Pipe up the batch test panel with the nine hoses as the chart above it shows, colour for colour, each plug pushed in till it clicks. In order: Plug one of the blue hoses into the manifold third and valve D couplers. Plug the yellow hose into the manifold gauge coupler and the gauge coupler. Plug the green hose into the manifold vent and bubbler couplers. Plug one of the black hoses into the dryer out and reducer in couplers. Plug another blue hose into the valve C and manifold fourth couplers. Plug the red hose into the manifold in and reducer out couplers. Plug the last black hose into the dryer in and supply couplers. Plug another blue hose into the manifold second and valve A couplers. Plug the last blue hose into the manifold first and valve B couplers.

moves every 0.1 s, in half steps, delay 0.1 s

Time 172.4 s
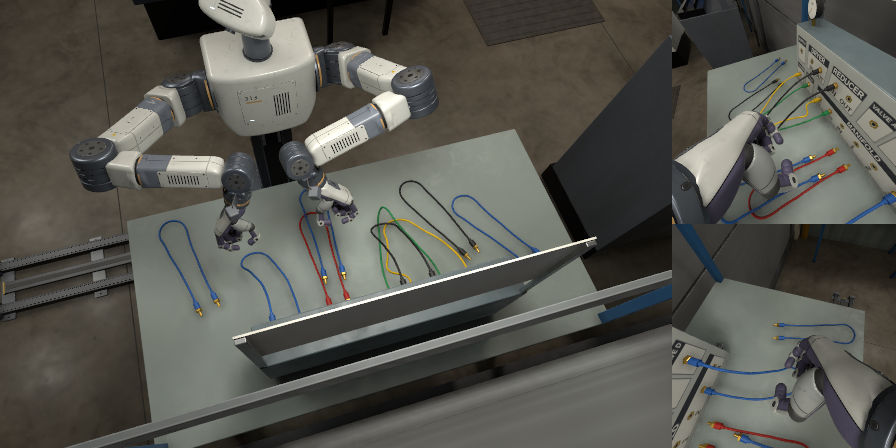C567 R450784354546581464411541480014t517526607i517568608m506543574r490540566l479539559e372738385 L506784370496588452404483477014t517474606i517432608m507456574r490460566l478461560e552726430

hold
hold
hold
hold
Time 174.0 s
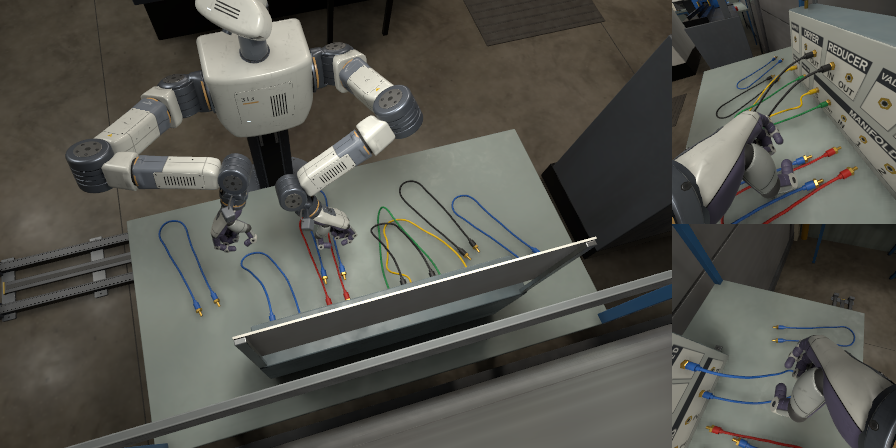C567 R449784354545582464411540480014t517526607i517568608m506543574r490540566l479539559e370738385 L509807362507589455403495475014t517474606i517432608m507456574r490460566l478461560e542734420

L506588484500498494500
L502576493
L500556500
L501530502500500500500
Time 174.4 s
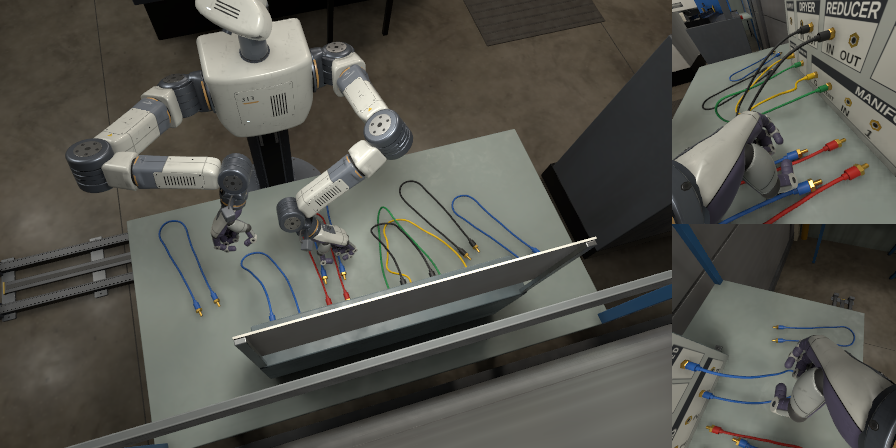C567 R449784354545582464411541480014t517526607i517568608m506543574r490540566l479539559e370738385 L510826359512589456404500474014t517474606i517432608m507456574r490460566l478461560e538746414

hold
L500500500
hold
hold
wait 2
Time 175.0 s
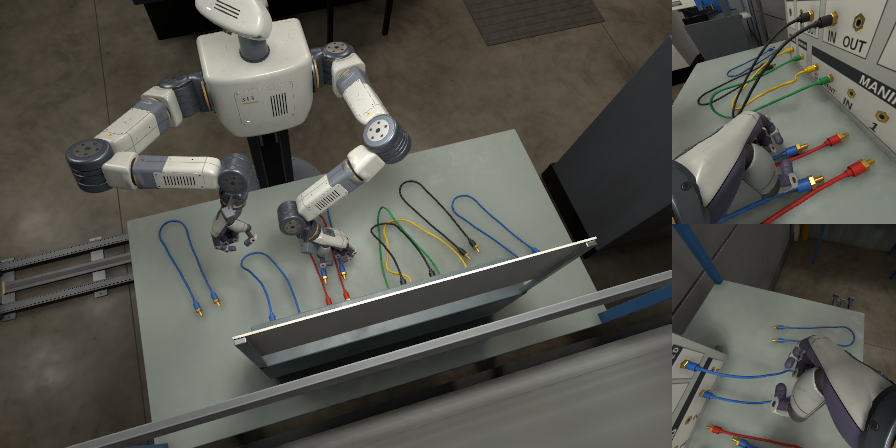C567 R449784354545582464411541480014t517526607i517568608m506543574r490540566l479539559e370738385 L510829359512589456404500474014t517474606i517432608m507456574r490460566l478461560e538748413

L502500499
hold
L502500499
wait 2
L530508468509502502500e517522501
L556518442518502505500e530542502
L548524457514500504500
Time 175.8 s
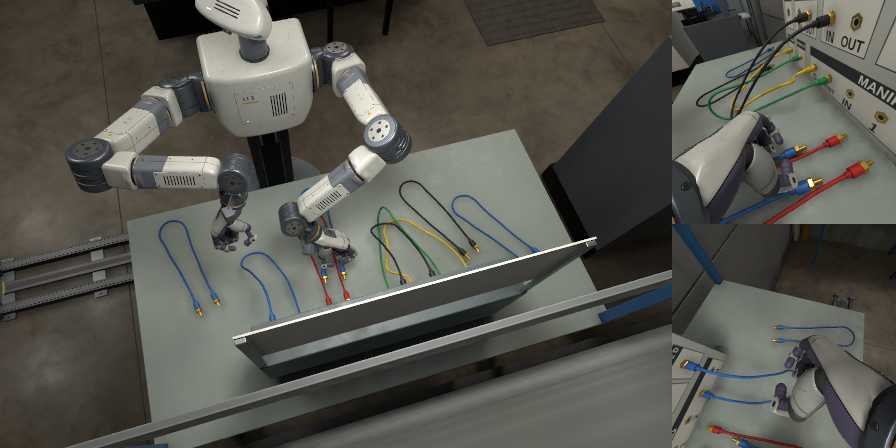C567 R449784354545581464411541480014t517526607i517568608m506543574r490540566l479539559e370738385 L513830356512590458403500474014t517474606i517432608m507456574r490460566l478461560e539750413

L520524484
L499520498
L496518501
L502514501
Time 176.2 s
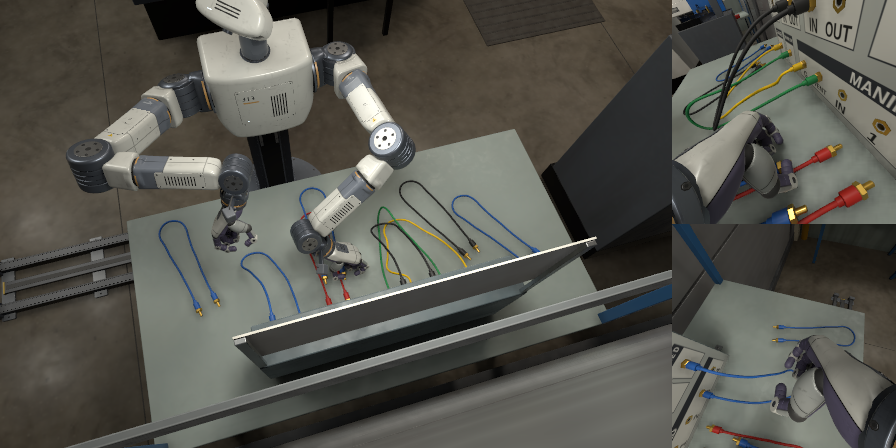C567 R449784354545582464411540480014t517526607i517568608m506543574r490540566l479539559e370738385 L519835351510593464403500474014t517474606i517432608m507456574r490460566l478461560e542755413

L509508502
L514504504
L519500509
L522500510
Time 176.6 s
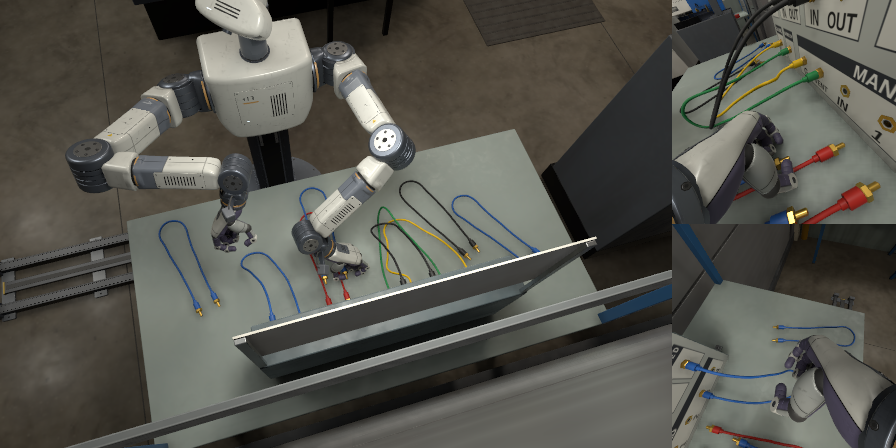C567 R449784354545582464411541480014t517526607i517568608m506543574r490540566l479539559e370738385 L520837351510593464403500474015t517474606i517432608m507456574r490460566l478461560e543756413

L519496509
L500478515496500499500
L478458523493500498500
L464460533491500496500
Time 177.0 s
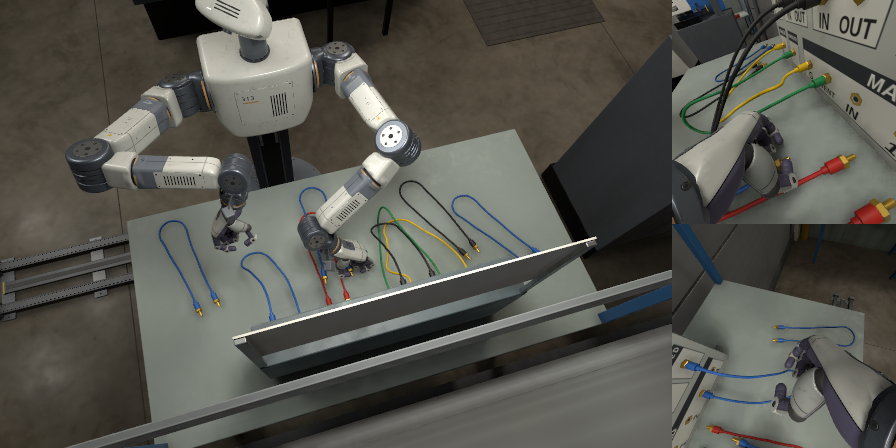C567 R449784354545582464411541480014t517526607i517568608m506543574r490540566l479539559e370738385 L523835354510592463403500474015t517474606i517432608m507456574r490460566l478461560e546754415

L461476536489500497500
L475492522
L492500507498500499500
L500502500
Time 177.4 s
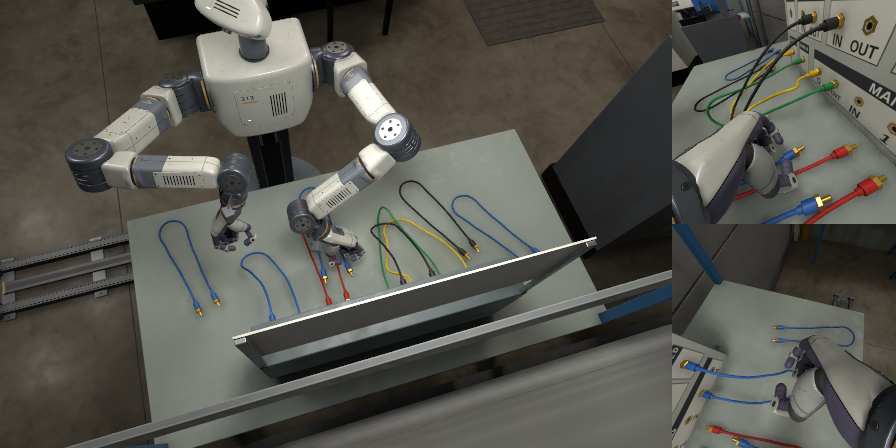C567 R449784354545581464411541480014t517526607i517568608m506543574r490540566l479539559e370738385 L516829360512589456403500474015t517474606i517432608m507456574r490460566l478461560e545750415

hold
hold
L506510498500486500500
L513522496501474502500
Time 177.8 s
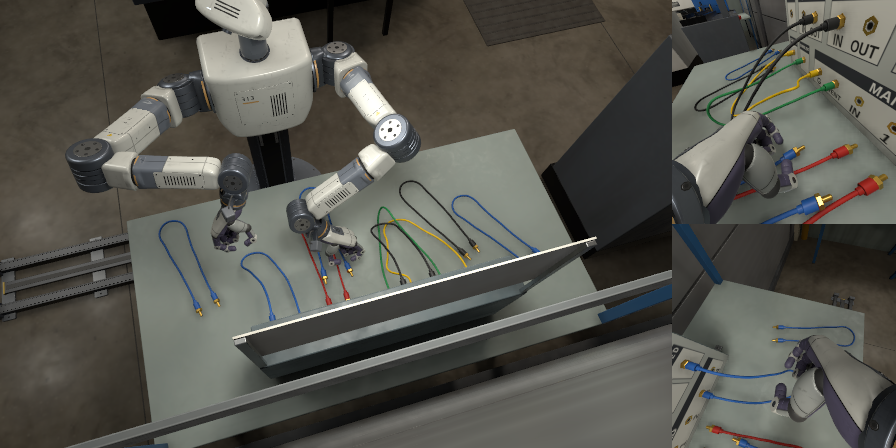C567 R449784354545582464411541480014t517526607i517568608m506543574r490540566l479539559e370738385 L516829360512589456403500474015t517474606i517432608m507456574r490460566l478461560e545750415

L515532496501474502500
L512534497500480500500
L506532500
L501526502
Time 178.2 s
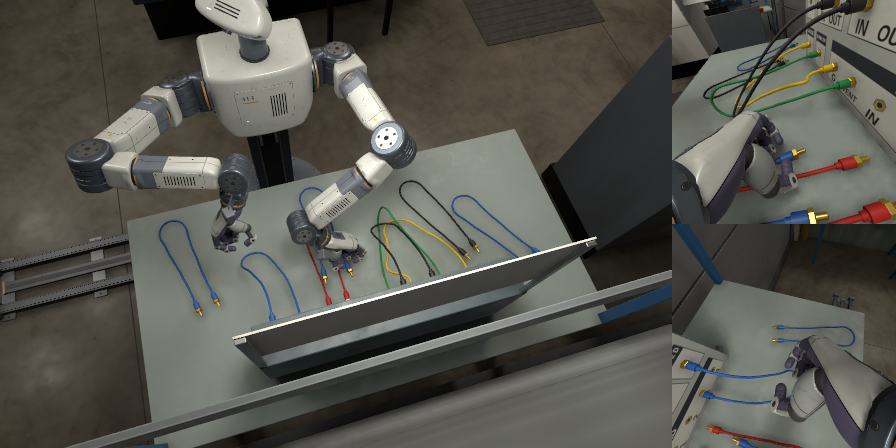C567 R449784354545582464411541480014t517526607i517568608m506543574r490540566l479539559e370738385 L519835359519589459409500458015t517474606i517432608m507456574r490460566l478461560e543756413

L500516500500500500500
hold
hold
hold
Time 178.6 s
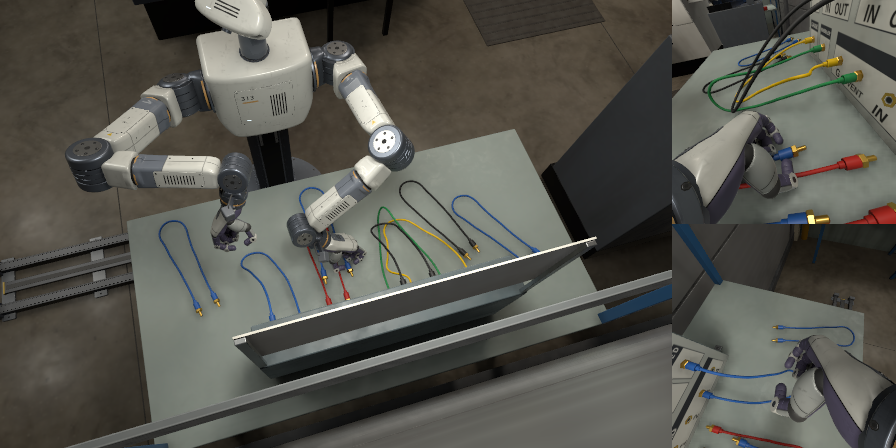C567 R449784354545581464411541479014t517526607i517568608m506543574r490540566l479539559e370738385 L519838360519589459410499457014t518474606i517432608m507456574r490460566l478461560e542758412

Lt500495500i501505500
hold
Li501505500
Li500505500
Lt499497500i500505500
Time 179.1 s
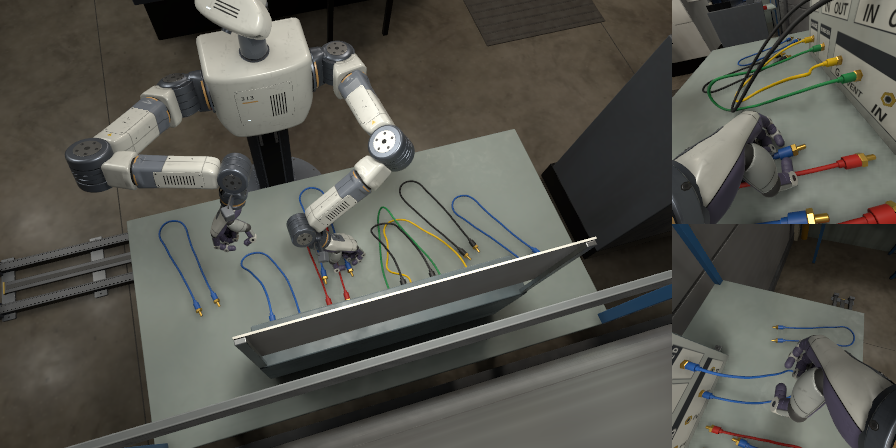C567 R449784354545581464411541480014t517526607i517568608m506543574r490540566l479539559e370738385 L519838360519589459410499457010t518471606i518437608m507456574r490460566l478461560e542758412

Lt499502500i500505500
Li501505500
Li501505500
Li500503500
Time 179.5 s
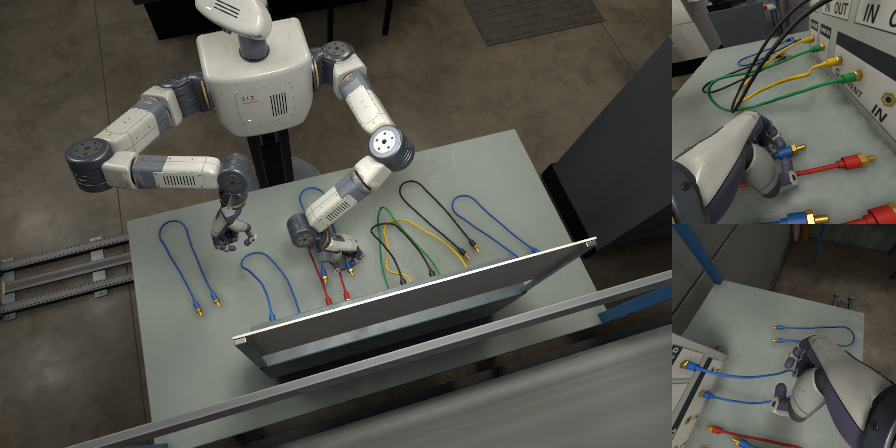C567 R449784354545582464411541480014t517526607i517568608m506543574r490540566l479539559e370738385 L519838360519589459410499457008t518472606i518442608m507456574r490460566l478461560e542758412

Lt500491498i501507496m500500499r500499499l501500499
Lt501482493i503514490m500500497r500500497l501500497
Lt502476489i505519485
Lt502477488i505520485m500500497r500500497
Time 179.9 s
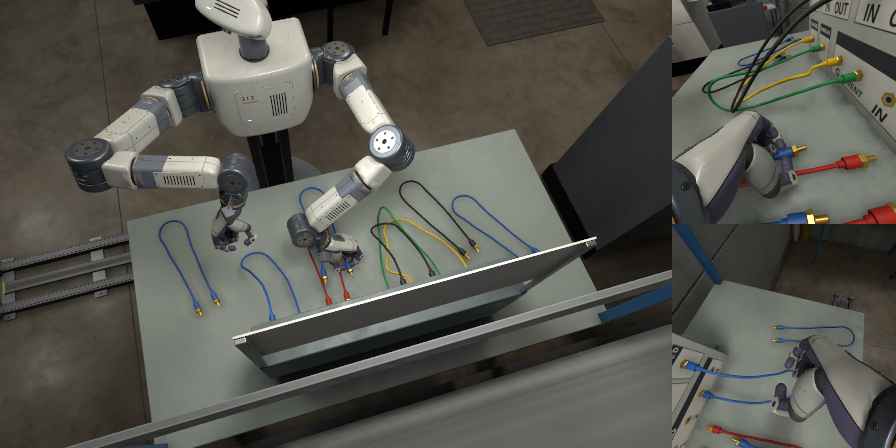C567 R449784354545582464411541480014t517526607i517568608m506543574r490540566l479539559e370738385 L519838359519589459410499457004t519470606i519445608m507456573r490460565l479461559e542758412

Lt502477487i505521485m500500497r500500497l501500497
Lm500500497
Lt501477486i505522484m500500497r500500497
Li505523484m500500497r500500497l500500498
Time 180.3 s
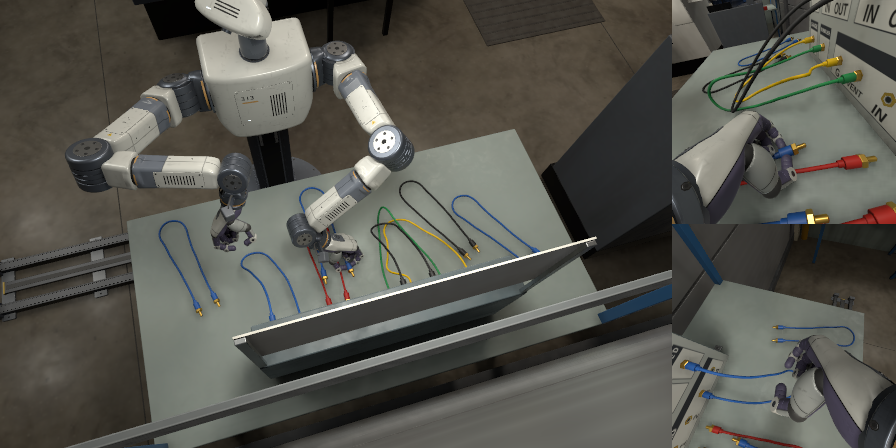C567 R449784354545581464411541480014t517526607i517568608m506543574r490540566l479539559e370738385 L519838360519589459410500457003t520468606i518444608m507456569r490460561l479461555e542758412

R523514500499502504500 L502486501
R559536502498504513500 L508450506499500502500i505523483m500500497r500499498l500500498
R588550504497506518500e619478480 L520432517492498507500
R598554507497506520500e636478488 L536444538483494513500t502477485i506524482m500500497l500499499
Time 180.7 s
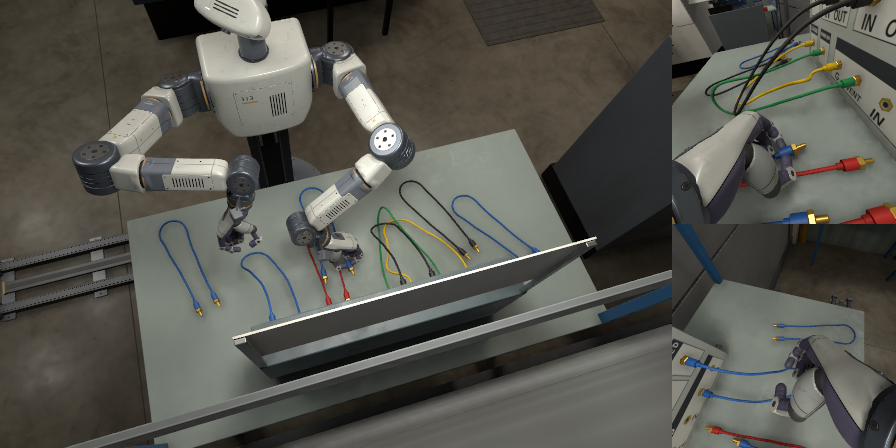C567 R454788354541583463409537481014t517526607i517568608m506543574r490540566l479539559e378737382 L520834360519589459410499457002t519467607i519444609m507456566r491460558l479461553e544755413

R594552508497506520500e635496492 L544462552478494519500m500499498r499499499l500499499
R594554508497506520500e640500503 L547470555475494522500
R593556504495506518500e641506513 L547472555475492522500
R593556504495506518500e634530518 L548474557475492522500i506524482r500499499l500499499
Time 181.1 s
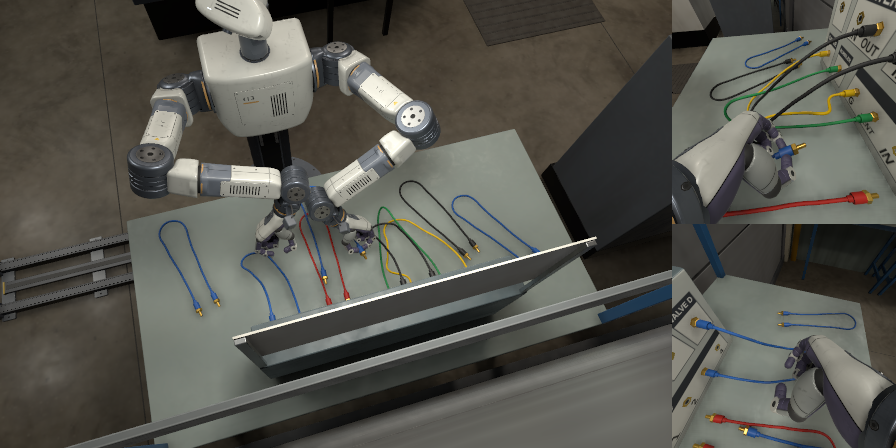C567 R474799355527588460404522484014t517526607i517568608m506543574r490540566l479539559e408735381 L528824369510584446413481455003t519467607i518444609m507455563r490459557l479460552e560748426

R593556504497506520500e622570513 L548474557475492520500
R591556507497506520500e617600514 L548474557475492520500
R583562505496504516500e602610521 L545476556476492519500
R570572505496504514500e590612530 L543476554477494521500
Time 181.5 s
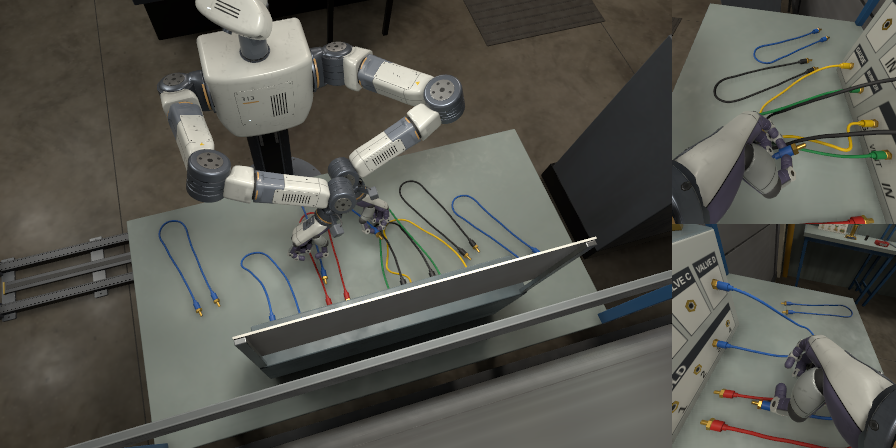C567 R494811356512589457401508489014t517526607i517568608m506543574r490540566l479539559e436748384 L538817381501573431420459456003t519467607i518444609m507455563r490458556l478459551e578747446

R547574503496504509500e560604526 L533482542482496516500
R521568502e527586513 L516490520e517510543
R503550497498500501500e503558503 L501498504498498501500e505502509
R496522495 Le499496498
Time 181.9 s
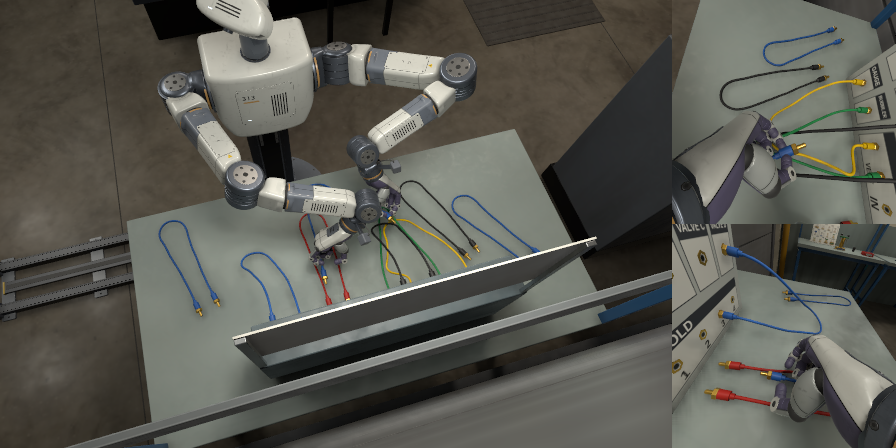C567 R505827357504589455400500491014t517526607i517568608m506543574r490540566l479539559e449770389 L545813389496563422427446459003t519467607i518444609m507455563r490458556l478459551e587751464

R497506497
L502500501
hold
hold
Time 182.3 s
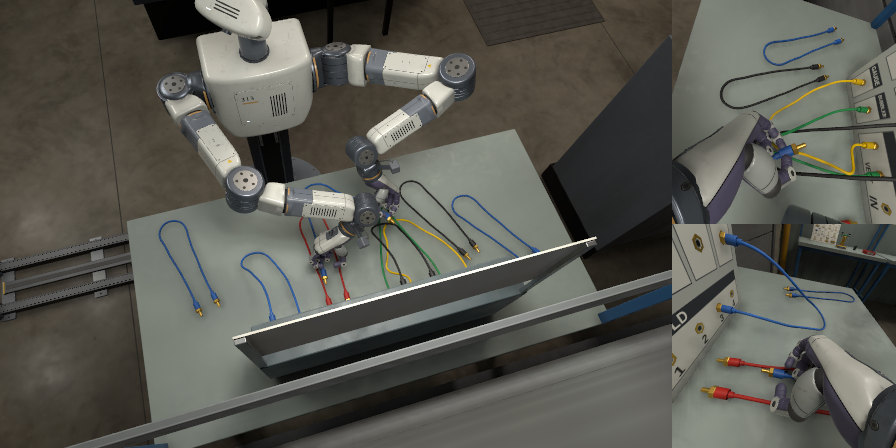C567 R504829356504589455400500491014t517526607i517568608m506543574r490540566l479539559e449773389 L544813389497563422427446459003t519467607i518444609m507455563r490458556l478459551e587750464

hold
hold
hold
R502500501
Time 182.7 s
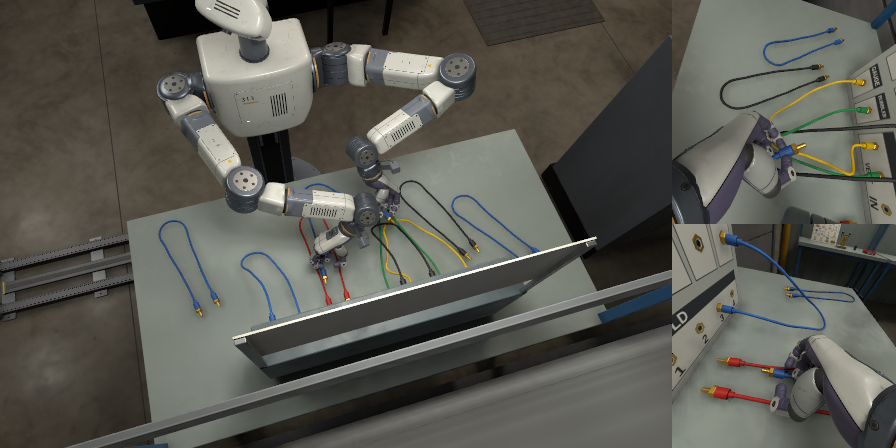C567 R504829356504589455400500491014t517526607i517568608m506543574r490540566l479539559e449773389 L544813389497563422427446459003t519467607i518444609m507455563r490458556l478459551e587750464

hold
hold
hold
R495514491500486500500
R491530482500474500500e467518478
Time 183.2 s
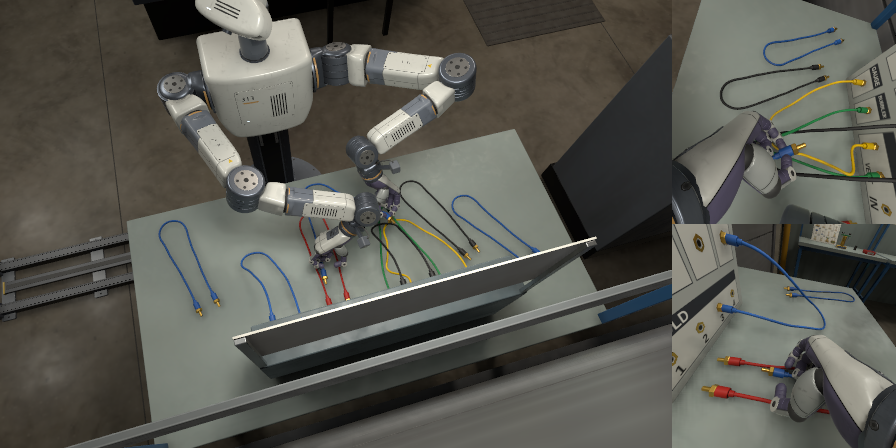C567 R504830356504589455400500491014t517526607i517568608m506543574r490540566l479539559e449773389 L545813389497563422427446459003t519467607i518444609m507455563r490458556l478459551e587750464

R492538486500480500500e473534485
R499538496e494544500
R507528502e502536508
R509518504e507522508
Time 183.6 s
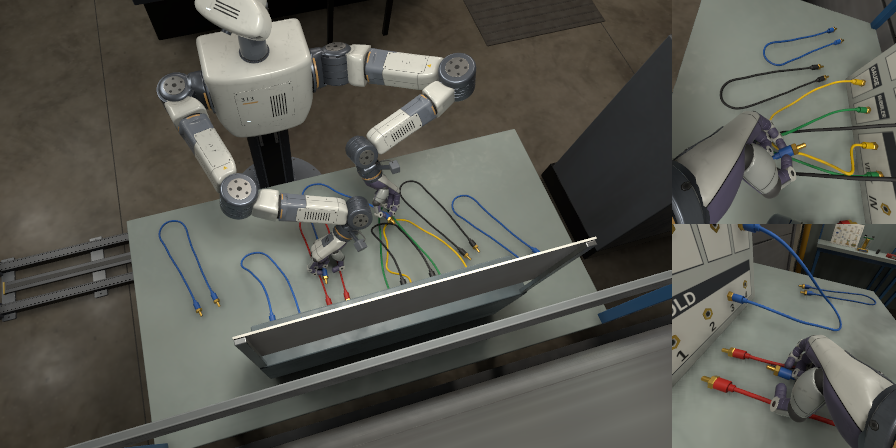C567 R503837354510589456402500478014t517526607i517568608m506543574r490540566l479539559e445779387 L544813389497563422427446459003t519467607i518444609m507455563r490458556l478459551e587750464

R509512502e508510506
hold
Ri500498500m500500501
Rt499499500
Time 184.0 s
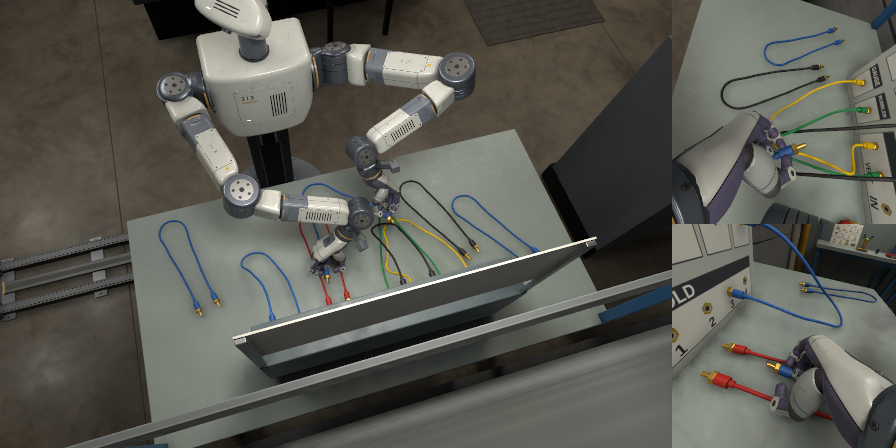C567 R504838354509589455402499479014t518527606i517569607m506544574r490540566l479539559e446782388 L544813389497563422427446459003t519467607i518444609m507455563r490458556l478459551e587750464

Rt500504500i500499500
Ri499500500
hold
R502508499502500499500
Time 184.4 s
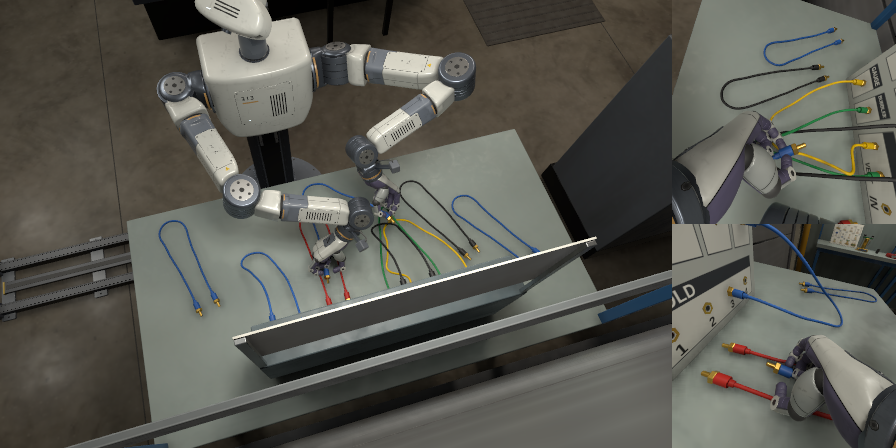C567 R504838354509589455402500479013t518529606i517569607m506544574r490540566l479539559e446782388 L544813389497563422427446459003t519467607i518444609m507455563r490458556l478459551e587750464

Ri500500501
hold
Rt500501499i501496499r500500499
Rt500510495i502488495m500500497r500500497l500501498
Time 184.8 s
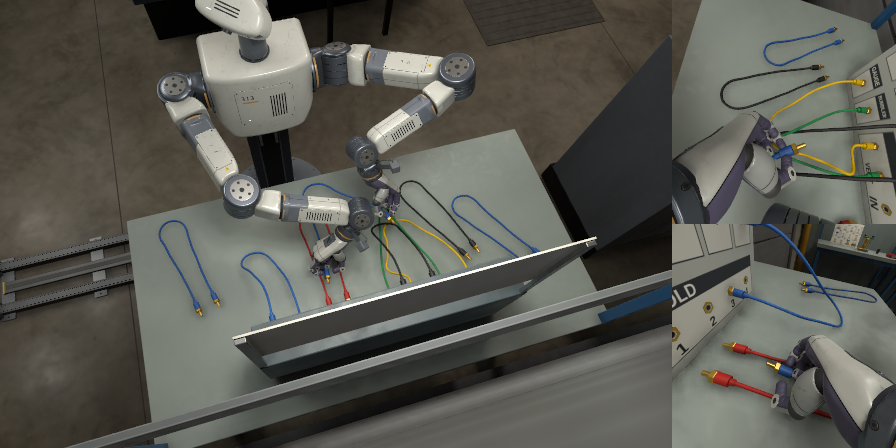C567 R504838354510589456402500478012t518530606i517570607m506544574r490540566l479539559e446781388 L544813389497563422427446459003t519467607i518444609m507455563r490458556l478459551e587750464

Rt501518490i503480490l501500497
Rt501520490i503481491m500500497r500500497l501501497
Rt502517492m500500497r500500497l501501497
Ri503485493m500500497r500500497
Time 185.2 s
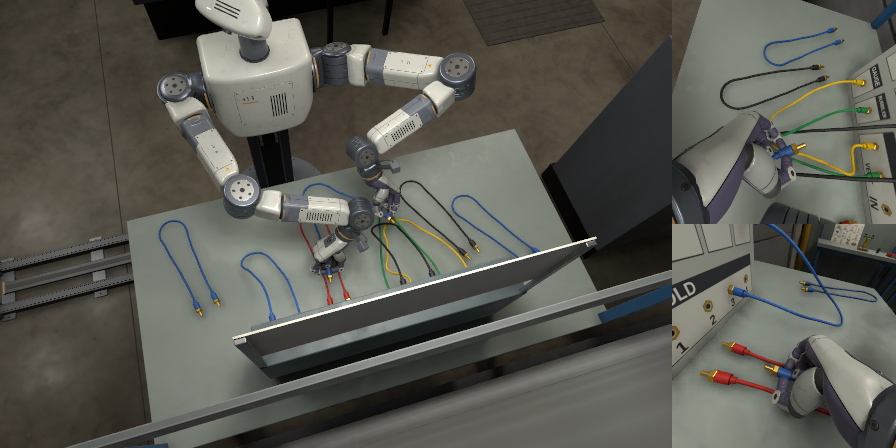C567 R505838354510589456402500478003t519535604i518562604m506544571r490540563l479539557e446782388 L545813389497563422427446459003t519467607i518444609m507455563r490458556l478459551e587750464

Rt501518490i503483492m500500497r500500497l500500498
Rt501518489m500500497r500500497l500500498
Rt501518488i502482490m500500497l500500498
R499500498t501519487i501481489m500500497r500501497l500501498
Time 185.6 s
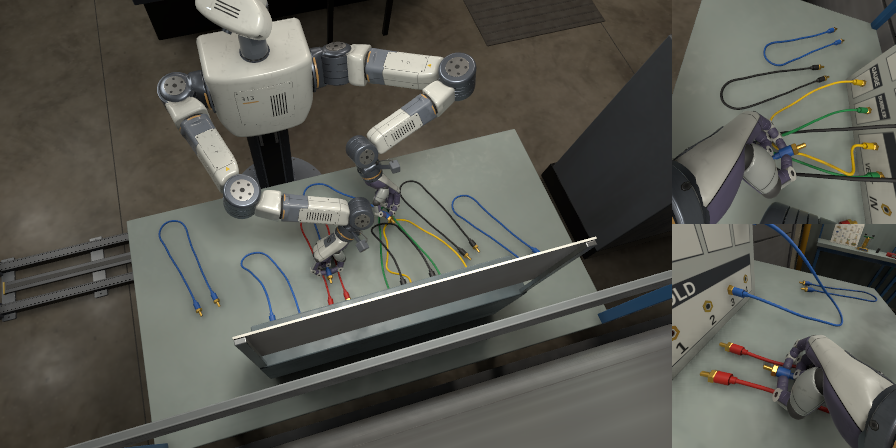C567 R505838354510589456402500479001t519537605i520563606m506544568r490540560l479540554e446782388 L545813389497563422427446459003t519467607i518444609m507455563r490458556l478459551e587750464

hold
R499502498m500501498l500501498
R500502500
R500500500t502519487i502480489m500501498r499501499l500501499
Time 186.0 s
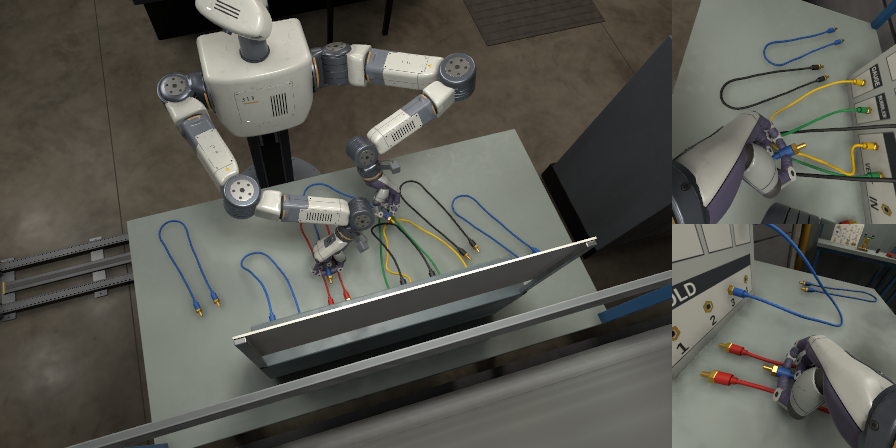C567 R505838354510589456402500479001t519537606i520563607m506544565r490541557l478541552e446781388 L545813389497563422427446459003t519467607i518444609m507455563r490458556l478459551e587750464

hold
hold
hold
hold
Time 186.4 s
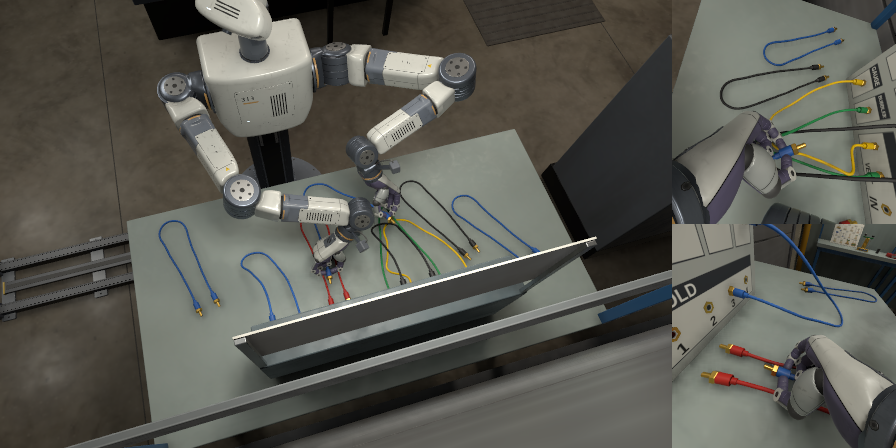C567 R505838354510589456402500479001t519537606i518562607m506545563r490542556l478542551e446781388 L544813389497563422427446459003t519467607i518444609m507455563r490458556l478459551e587750464

Rt502518488i504482489m500500501r500501500
Rt500506495i501492495m500499505r500500503l500500502
Rt498490500i499505500m500501507r500499504l501497505
Rt498484501i499512501m500499510r500498508l501497507
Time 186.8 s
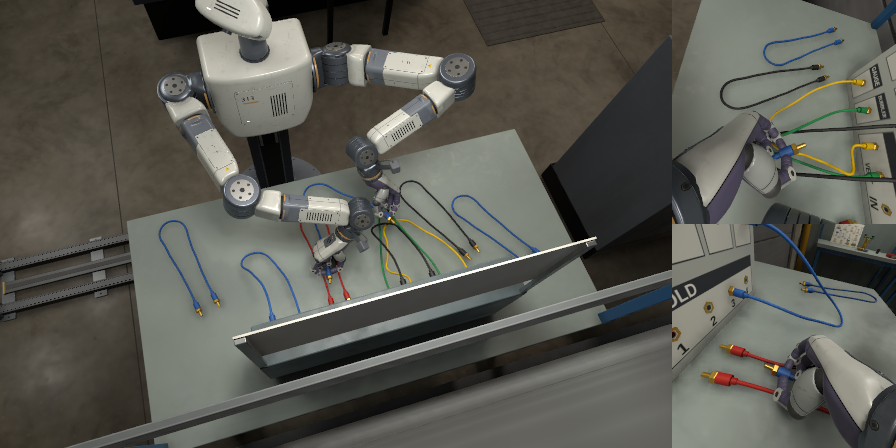C567 R505838354510589456402500478001t519537606i518562607m506544564r490542557l478542551e446781388 L545813389497563422427446459003t519467607i518444609m507455563r490458556l478459551e587750464

Rt498483502i498514501
Rt498485502i498513501l500500504
Rt499490500i499508501r500500502l500500502
Rt499493499i499505501r500500502
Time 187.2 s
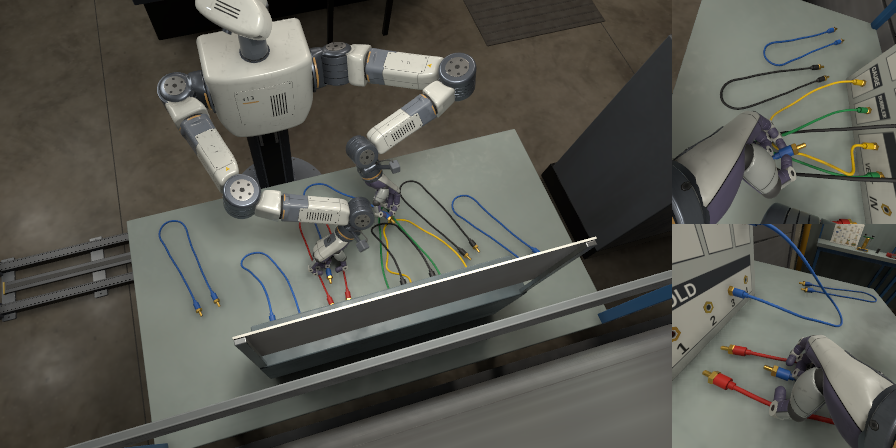C567 R505838354510589456402500478023t517520607i517574607m506543574r490540564l479539558e446781388 L545813389497563422427446459003t519467607i518444609m507455563r490458556l478459551e587750464

Rt500502499i500498500r500500501
Rt500512497i501490498m500500498r500500498l501500498
Rt501520494i502483494m500500497r500500497
Rt502523493i504480492m500500497l501500497
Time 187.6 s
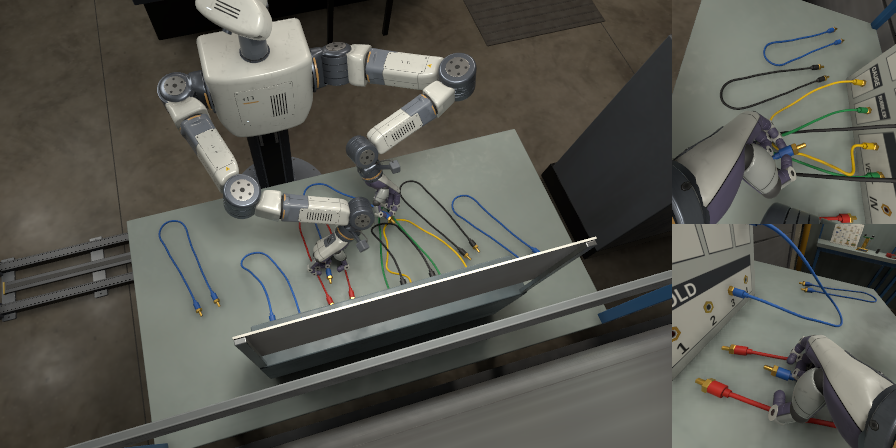C567 R505838354510589456402500479025t516519606i516574607m506544574r490540565l478539559e446781388 L545813389497563422427446459003t519467607i518444609m507455563r490458556l478459551e587750464

Rt502514496i502488496m500500497r500500497l501500497
Rt500486504i498512505m500500502r500500502l500500502
R498492501t499483504i497515506m500500504r500500502l500500502
R498474501t498481504i497515505m500499503
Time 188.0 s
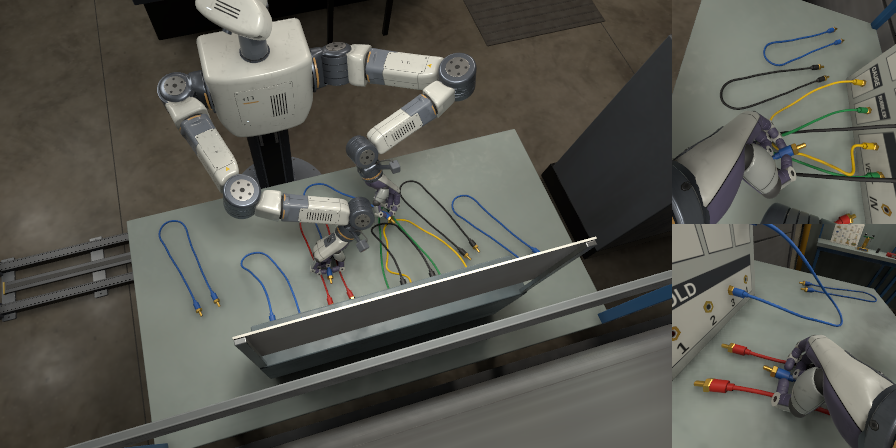C567 R505838354510589456402500479005t518532603i519562603m506543570r490540562l479539556e446781388 L545813389497563422427446459003t519467607i518444609m507455563r490458556l478459551e587750464

R497462505t499491501i499505501m500500502r500500502l500500502
R494464514t499501500i500499500
R494476514t500505499l500500501e494476493
R496490507
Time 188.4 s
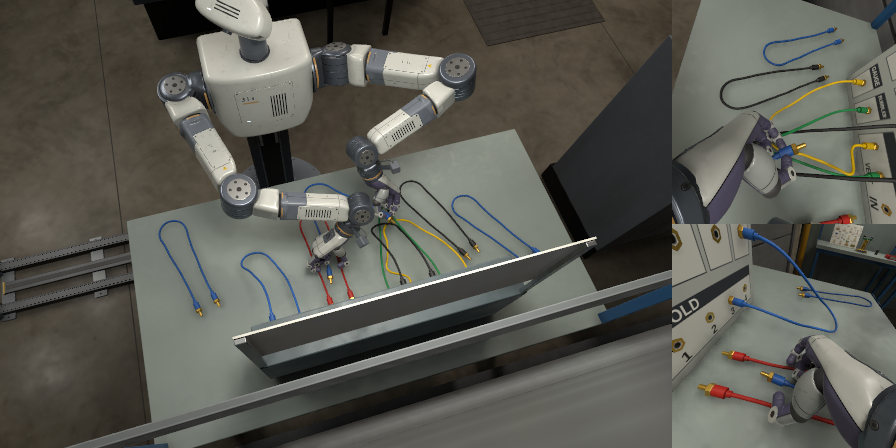C567 R504831356510589456402500478029t516516607i516575608m506543574r490540566l479539560e445778387 L545813389497563422427446459003t519467607i518444609m507455563r490458556l478459551e587750464

hold
R500500500
hold
hold
R509524489500504500500t501503500i501495500 L519486507
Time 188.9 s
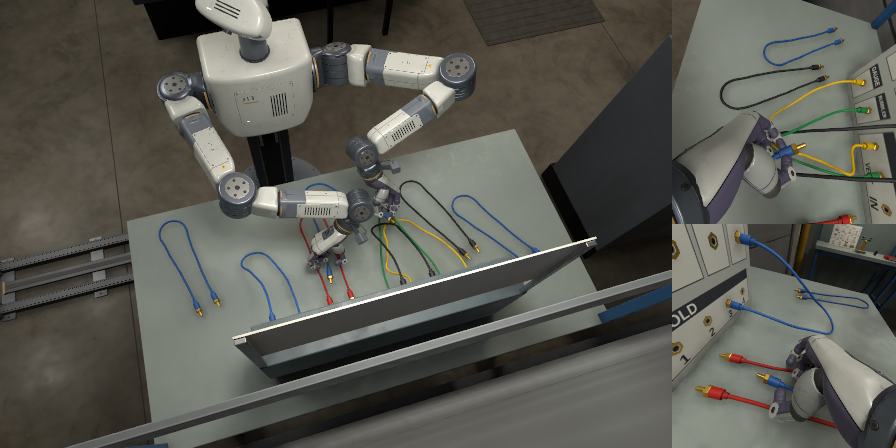C567 R503830357510589456402500479024t516520606i516574608m506543574r490540566l478539560e444776386 L545813389497563422427446459003t519467607i518444609m507455563r490458556l478459551e587750464

R517548480500506500500 L536474510
R519546486t500503500i501495500 L539476512
R514528498498502501500i500497500 L527484509
R509510502t500503500 L511492503
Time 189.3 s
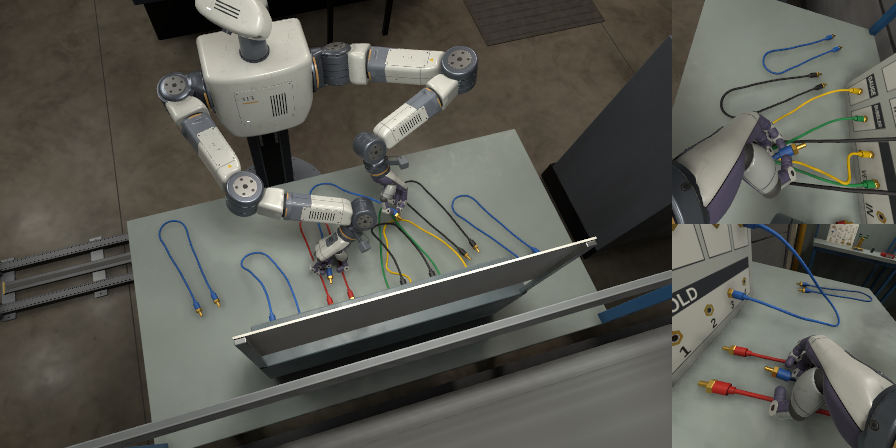C567 R506837354508589456402500481019t517523606i517569608m506543574r490540566l478539560e449780390 L550810391497563422427446459003t519467607i518444609m507455563r490458556l478459551e589751471

R509504502t500502501 L502496499
R511506501t499504499i501492497m500500499r500500499l500500499 L501500498
R509508502t501511496i503485493m500500497r500500497l501500497
Rt501511496i503484493
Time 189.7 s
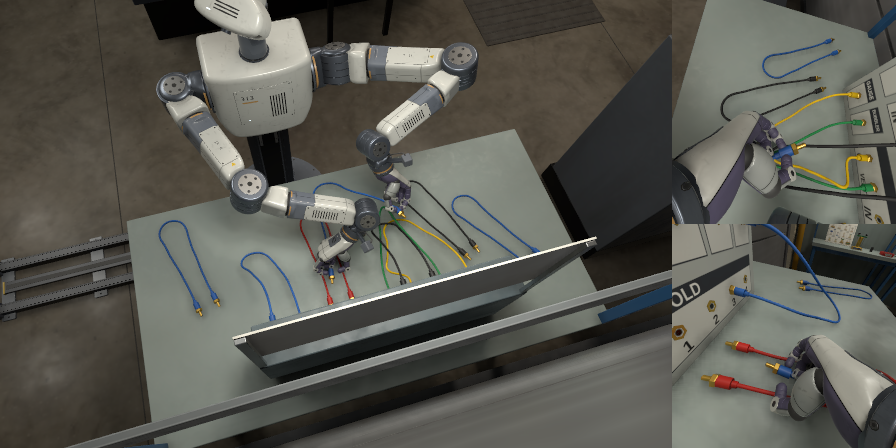C567 R508838354508589455402500482013t517528605i517567608m506543574r490540566l478539560e451780391 L552808391497563422427446459003t519467607i518444609m507455563r490458556l478459551e589752473

Rt500507499i501492498m500500497r500500497l501501497
Rt499503500i500497500m500500497r500500497l501501497
Rt499498501i499500502m500500497
R502506499t499497501i499502502m500500497r500500497l500500498
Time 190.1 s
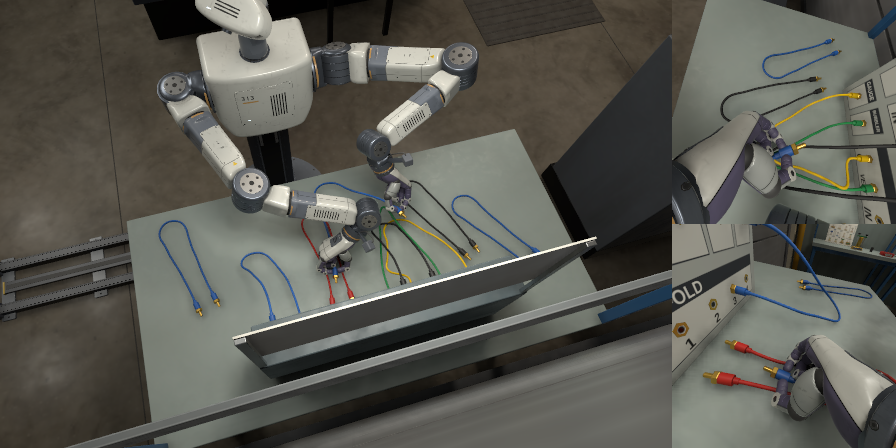C567 R508838355508589455402500482004t518532605i519559605m507543570r490540562l479540556e452780392 L552808391497563422427446459003t519467607i518444609m507455563r490458556l478459551e589752473

Rt499498502i499501502r500501499
Rm500500502r500501501l500500502
Ri500500501m500500504r500500503l500500503 L501502498
Rr500500504l500500503
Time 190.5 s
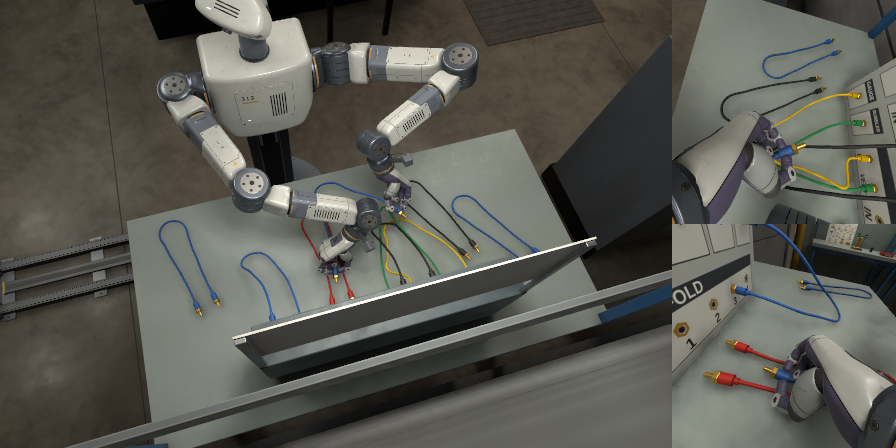C567 R509838354508589455402499482005t518531605i518559606m507543567r490540560l479540554e452780392 L552808391497563422427446459003t519467607i518444609m507455563r490458556l478459551e589752473

Rm500500503l500500502
hold
hold
Rt500504499i501495499
Rt501512495i502489495m500501498r500500498l500500499
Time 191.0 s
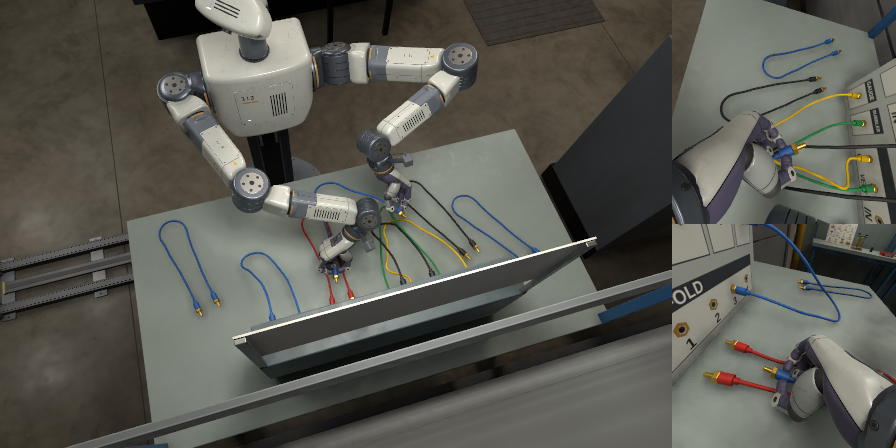C567 R509838355508589455402500482005t518531606i518560607m507543572r490541564l479540558e452780392 L552809391497563422427446459003t519467607i518444609m507455563r490458556l478459551e589752473

Rt502519490i504482489m500500497r500500497l500500498
Rt502521488i504480487m500500497
Rt502521488m500500497r500500497l501501498
Ri505479487m500500497r500500497l501501498
